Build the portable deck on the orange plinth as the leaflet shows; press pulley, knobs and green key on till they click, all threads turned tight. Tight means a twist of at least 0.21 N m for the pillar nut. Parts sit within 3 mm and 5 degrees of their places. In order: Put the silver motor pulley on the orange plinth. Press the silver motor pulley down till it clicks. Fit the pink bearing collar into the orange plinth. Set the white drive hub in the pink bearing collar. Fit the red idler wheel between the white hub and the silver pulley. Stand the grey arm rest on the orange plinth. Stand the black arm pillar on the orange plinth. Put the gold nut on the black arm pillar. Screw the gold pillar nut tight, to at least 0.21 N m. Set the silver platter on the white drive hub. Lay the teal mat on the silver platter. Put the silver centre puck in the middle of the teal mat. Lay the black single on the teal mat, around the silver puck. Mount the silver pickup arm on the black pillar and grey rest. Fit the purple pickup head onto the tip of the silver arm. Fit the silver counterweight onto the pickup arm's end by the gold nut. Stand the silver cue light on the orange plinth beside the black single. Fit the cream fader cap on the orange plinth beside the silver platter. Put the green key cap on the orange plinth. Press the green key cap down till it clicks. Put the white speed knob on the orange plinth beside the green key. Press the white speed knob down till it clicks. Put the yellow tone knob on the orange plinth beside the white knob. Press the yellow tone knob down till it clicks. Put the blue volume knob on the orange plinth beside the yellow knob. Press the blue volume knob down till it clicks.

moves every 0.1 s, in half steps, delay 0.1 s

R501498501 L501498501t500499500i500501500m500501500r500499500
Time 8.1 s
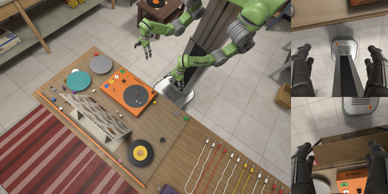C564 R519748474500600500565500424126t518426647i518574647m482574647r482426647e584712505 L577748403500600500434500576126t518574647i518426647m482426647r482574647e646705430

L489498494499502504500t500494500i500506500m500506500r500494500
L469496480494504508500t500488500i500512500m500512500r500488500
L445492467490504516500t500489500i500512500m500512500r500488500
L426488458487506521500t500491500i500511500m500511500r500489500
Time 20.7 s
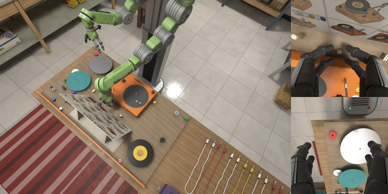C564 R425741477500600500578500438126t518426647i518574647m482574647r482426647e483705520 L460761365500600500412500548026t518521647i518479647m482479647r482521647e516690417

hold
hold
L501516501
L503534503499500501500
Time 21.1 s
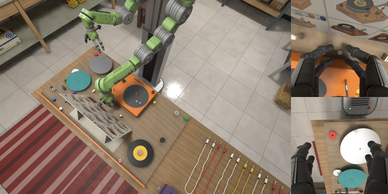C564 R425741476500600500578500438126t518426647i518574647m482574647r482426647e484705520 L460761365500600500412500548026t518521647i518479647m482479647r482521647e516690417

L503546503
L501542504
L501536504
L503526503
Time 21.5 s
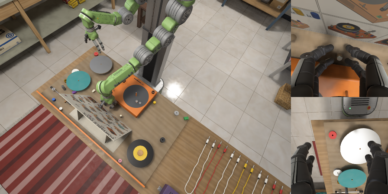C564 R425741476500600500578500438126t518426647i518574647m482574647r482426647e483705520 L460770366500600500412500548026t518521647i518479647m482479647r482521647e516692417

L501512501
hold
L503500503
hold
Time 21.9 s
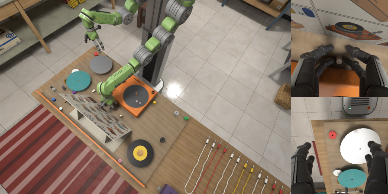C564 R425741477500600500578500438126t518426647i518574647m482574647r482426647e484705520 L460773366500600500412500548026t518521647i518479647m482479647r482521647e516693417

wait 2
Lt500495500i500506500m500506500r500494500
L503500500
Lt500495500
Lt500495500i500506500m500506500r500494500
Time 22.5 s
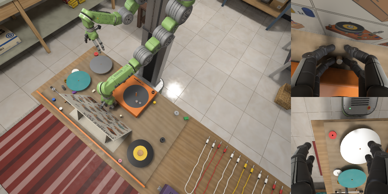C564 R425741476500600500578500438126t518426647i518574647m482574647r482426647e483705520 L460773365500600500412500548018t518517647i518483647m482483647r482517647e516693417

Lt500497499i500506498m500506498r500494498
Lt500489496i500516493m500516493r500484493
Lt500484492i500524487m500526486r500474486
Lt500485493i500521489
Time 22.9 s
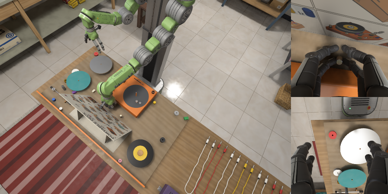C564 R425741476500600500578500438126t518426647i518574647m482574647r482426647e483705520 L460773365500600500412500548000t518509644i518494643m482487646r482513646e516693417

L501488501t500493496i500510495m500520490r500480490
L501472501t500501500i500500501m500510496r500490496
L504452501500494500500t500506502i500493503m500503499r500497499
L508434500500484500500
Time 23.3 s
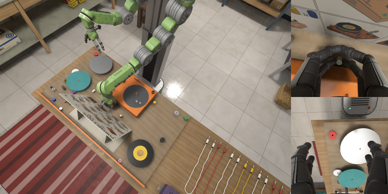C564 R425741476500600500578500438126t518426647i518574647m482574647r482426647e484705520 L460770365500600500412500548000t518509644i518496643m482487646r482513646e516693417

L523426500500474500500
L542424500500468500500t500495498i500506497m500513495r500487495
L564434499501464499500t500487494i500518491m500523489r500477489
L581450496501462499500t500481490i500525485m500531483r500469483
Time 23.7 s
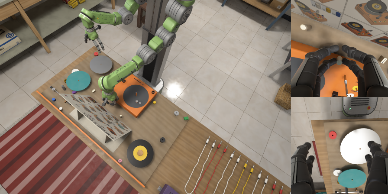C564 R425741477500600500578500438126t518426647i518574647m482574647r482426647e484705520 L465755365499600499405499531001t518510644i518494643m482487646r482513646e521692419

L592468496501462499500t500487493i500518489m500529484r500471484
L598480496501462499500t500493496i500509495m500521490r500479490
L599488494501462499500t500501500i500499501m500511496r500489496
L599496494503462497500t500506502i500491503m500503499r500497499
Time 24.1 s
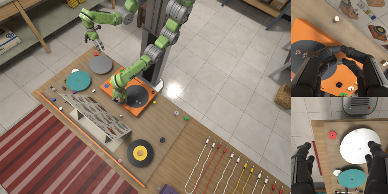C564 R425741476500600500578500438126t518426647i518574647m482574647r482426647e483705519 L483749364498600499400499505000t518508643i518497642m482487646r482512646e532695424

L599500494503462497500t500506502i500491503
L599500494501464499500
L595500496500464497500t500494498i500508497m500515494r500485494
L586502496500468497500t500484492i500522488m500527486r500473486
